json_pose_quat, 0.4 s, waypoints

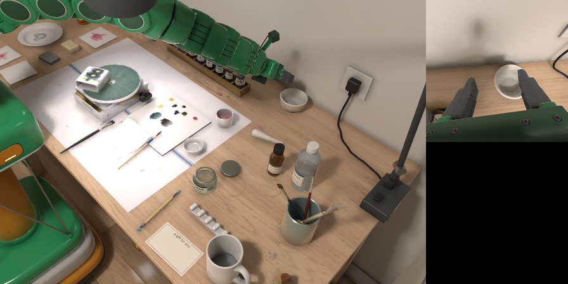R 522 811 873, 13 76 -64, 98 0 20, 67. Camera 1038 -17 1600, -47 49 -74, 71 71 2
{"arm": {"position": [0.522, 0.811, 0.873], "rotation": [0.230, -0.608, -0.669, -0.359], "gripper": 0.067}}

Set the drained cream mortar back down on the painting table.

{"arm": {"position": [0.521, 0.796, 0.904], "gripper": 0.094}}
